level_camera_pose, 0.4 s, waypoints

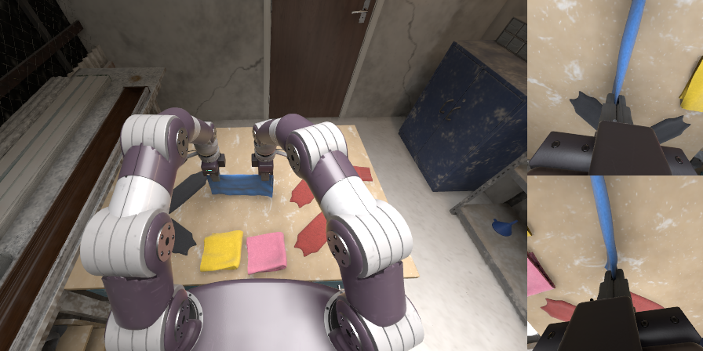R 6 660 511, 0 100 6, -3 -6 100, 5. L -175 660 509, 0 100 6, 4 6 -100, 5. Base. Head 0 52. Camera 1599, 0 79 62, 100 0 0
R502665378500600506497494600005 L456665377500600506504506400005 B500500500 E500500

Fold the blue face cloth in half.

R502663381500600509500491600004 L456663382499600510502510400005
